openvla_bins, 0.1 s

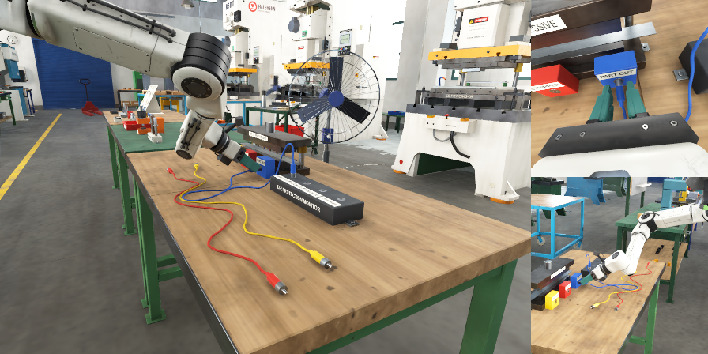R -42 -36 1042, 69 49 53, 48 25 -84, 26. Base. Camera 295, 1 -96 -28

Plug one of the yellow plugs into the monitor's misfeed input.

127 124 118 128 131 130 71 128 128 128
